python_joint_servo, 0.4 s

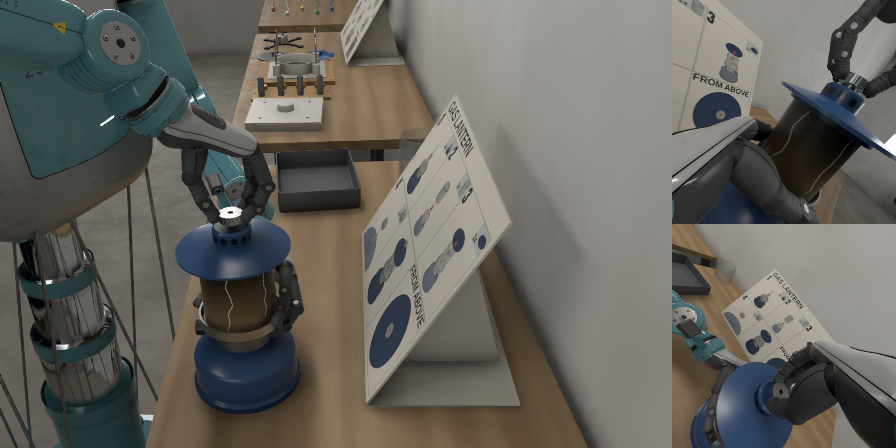R joints 117 40 -128 115 72 -32 43, 462 -117 250, 0 0 -100, 74 68 0, 19, tips 16 30 124, 24 63 125, 7 65 125. L joints 19 4 -42 75 74 -14 19, 463 -118 107, 0 -97 -26, -100 0 0, 95, tips 16 10 123, 23 -103 124, 4 -97 126. Torso joints 439. Base. Camera 858 -667 608, -37 79 -49, 91 42 -2
right.servo_j([2.049, 0.694, -2.234, 1.999, 1.260, -0.553, 0.750])
right.gripper.move(0.019)
right.move_thumb(0.016, 0.030, 0.124)
right.move_index(0.024, 0.063, 0.125)
right.move_middle(0.007, 0.065, 0.125)
left.servo_j([0.324, 0.068, -0.734, 1.317, 1.285, -0.249, 0.331])
left.gripper.move(0.095)
left.move_thumb(0.016, 0.010, 0.123)
left.move_index(0.023, -0.103, 0.124)
left.move_middle(0.004, -0.097, 0.126)
torso.move(0.439)
base.move(0.000, 0.000, 0.000)

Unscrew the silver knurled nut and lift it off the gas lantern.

right.servo_j([1.879, 0.750, -2.033, 1.800, 1.921, -0.634, -0.349])
right.gripper.move(0.004)
right.move_thumb(0.015, 0.044, 0.120)
right.move_index(0.023, 0.057, 0.123)
right.move_middle(0.006, 0.057, 0.122)
left.servo_j([0.324, 0.067, -0.732, 1.317, 1.278, -0.251, 0.336])
left.gripper.move(0.080)
left.move_thumb(0.016, -0.003, 0.125)
left.move_index(0.020, -0.078, 0.127)
left.move_middle(0.007, -0.093, 0.126)
